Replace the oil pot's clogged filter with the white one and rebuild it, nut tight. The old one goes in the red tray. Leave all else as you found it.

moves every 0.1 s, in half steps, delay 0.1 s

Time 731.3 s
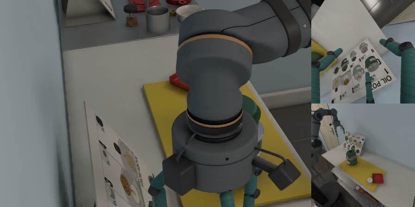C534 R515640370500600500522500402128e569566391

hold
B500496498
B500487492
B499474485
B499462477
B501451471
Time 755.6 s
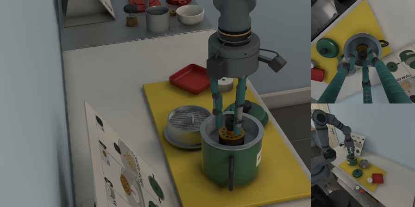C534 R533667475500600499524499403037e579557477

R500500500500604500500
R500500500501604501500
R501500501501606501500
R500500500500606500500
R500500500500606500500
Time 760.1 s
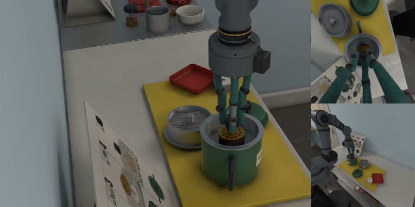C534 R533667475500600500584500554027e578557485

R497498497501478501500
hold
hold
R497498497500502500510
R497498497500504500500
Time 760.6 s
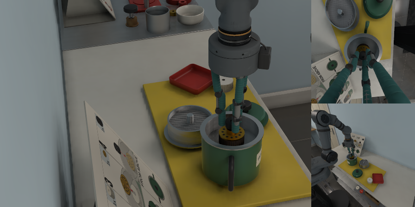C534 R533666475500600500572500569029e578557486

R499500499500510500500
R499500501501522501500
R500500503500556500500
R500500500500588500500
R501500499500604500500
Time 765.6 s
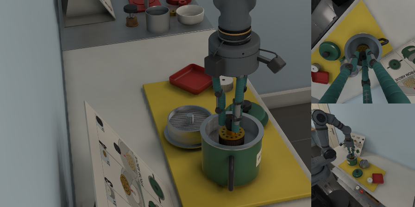C534 R533666475500600500534500406027e579557477

R497500497501392501500
R497500497501392501500
R497500497500394500500
R497500497500394500500
R497500497500392500500
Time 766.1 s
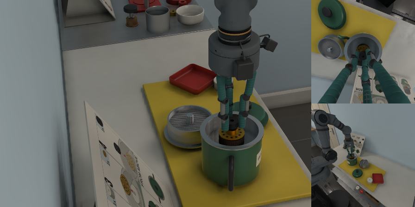C534 R533666475500600500597500478027e579557482

R497500497500392500500
R497500497500394500500
R497500497500402500500
R497500497501436501500
hold
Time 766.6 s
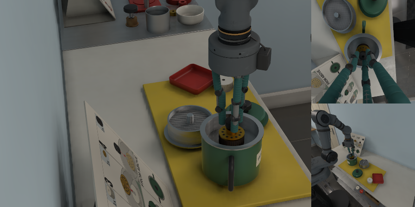C534 R533666475500600500576500566027e578557487

hold
hold
R497500497500502500510
R497500497500504500500
R496500499500510500500
R499500501501522501500
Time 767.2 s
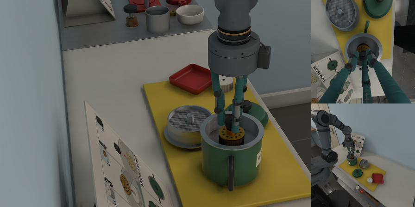C534 R533666475500600500573500568033e578557487

R501500501501554501500
R501500499500586500500
R500500500500602500500
R500500500500604500500e503498479
R500500500500604500500
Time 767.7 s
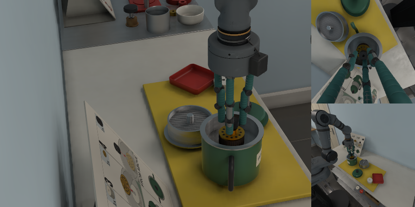C534 R533666475500600500598500518037e578557485

R501500499500604500500
R500500500500602500500
R500500500500602500500
R501500501500602500500
R501500501500604500500
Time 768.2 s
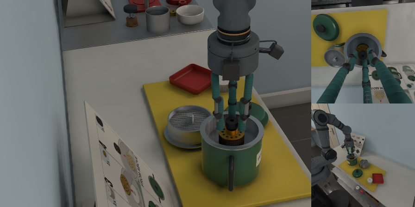C534 R533666475500600500571500429037e579557480

R500500500501602501500
R500500500501602501500
R500500500500602500500
R500500500500604500500
R500500500500604500500
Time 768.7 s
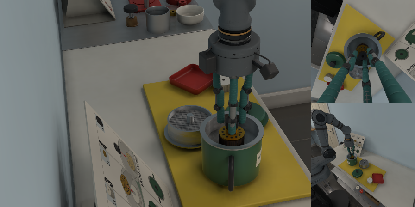C534 R533666475500600500482500402037e579557475

R500500500500602500500
R501500501500602500500
R501500501500602500500
R500500500501602501500
R499500499501604501500
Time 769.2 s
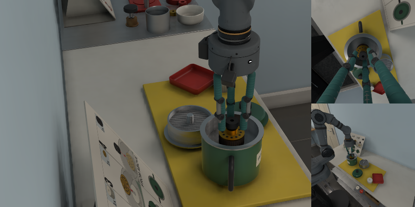C534 R533666475500600499409500458037e579557470

R500500500500602500500
R500500500500604500500
R500500500501602499500
R501500499501596499479
R500500500500560500500
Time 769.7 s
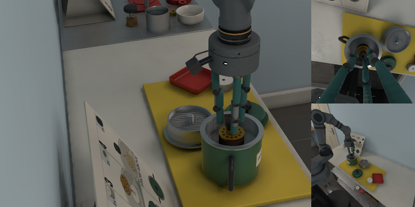C534 R533666475500600500414500551037e579557466

R500500500501522501500
R500500503501502501500
R500500500500488500500
R500498500500450500500
R500498500500412500500
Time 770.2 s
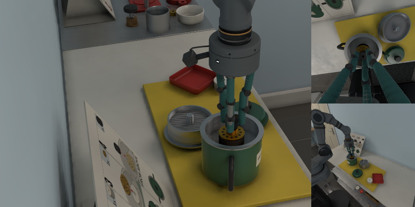C534 R533666475500600500426500567027e579557465

R500498500500392500500
R499498499500390500500
R499498499500390500500
R499498499500390500500
R499498499500392500500
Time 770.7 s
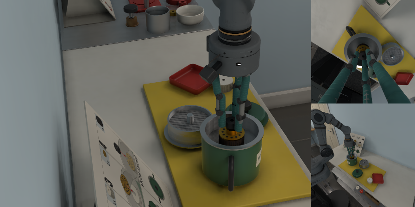C534 R533666475500600500401500485027e579557468

R499498499500392500500
R499498499501390499500
R499498499500390500500
R499498499500392500500
R499498499500390500500
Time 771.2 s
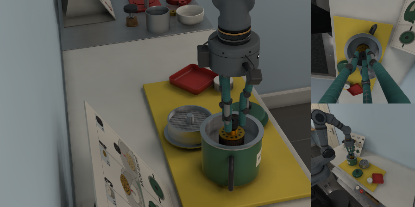C534 R533666475500600500461500408027e579557473

R499498499500390500500
R499498499500392500500
R499498499500390500500
R497498497500390500500
R497498497500392500500
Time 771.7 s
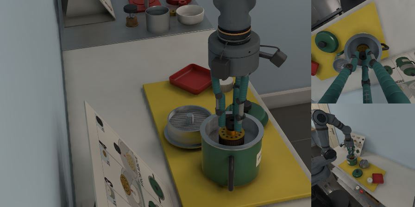C534 R533666475500600500559500419027e579557479

R497498497500390500500
R497498497500390500500
R497498497500390500500
R497498497500390500500
R497498497500398500500
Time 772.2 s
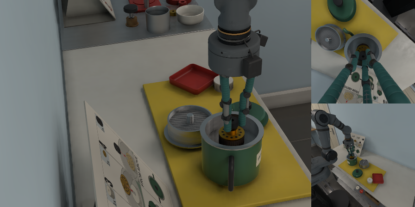C534 R533666475500600500598499518027e579557485

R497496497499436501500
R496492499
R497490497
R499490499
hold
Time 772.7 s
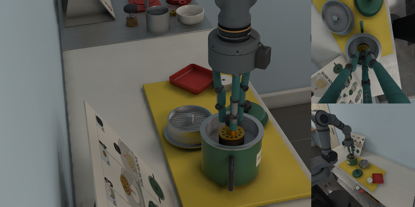C534 R533665475500600500584500554027e579557486

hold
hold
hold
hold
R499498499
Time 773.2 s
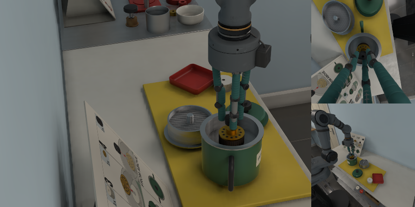C534 R533664475500600500584500554029e580557486

R499484499
R497470503
R492468517
R484474537
R470488565
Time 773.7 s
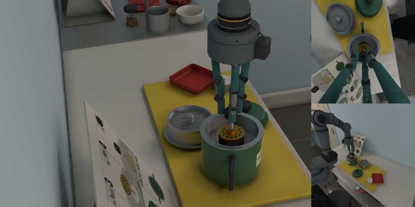C534 R532659476499600500584501554027e582557488

R460504588501502499500
R454518599
R454526599
R456532598
R457536597
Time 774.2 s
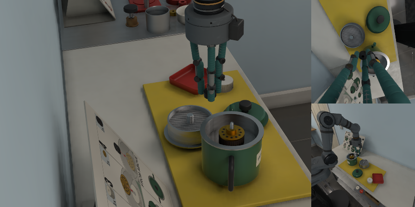C534 R521661501501600499585499553027e570560499

R457542594503502503500
R456548592
R458554589500502503500
R459560585500502503500
R462568579
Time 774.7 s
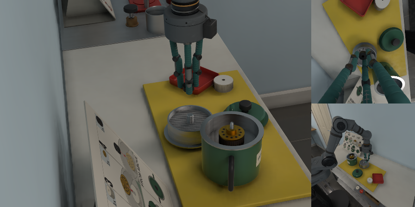C534 R509674525501600499586500552027e555571514

R466574572
R474578555
R483574533503502503500
R489558515
R496536504
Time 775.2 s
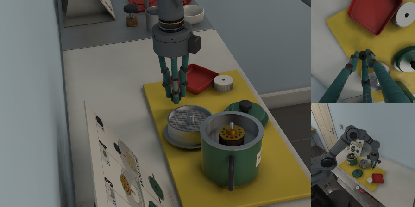C534 R503692540501600499586499551027e545582523

R499516499
hold
hold
R500508497499500499515
hold
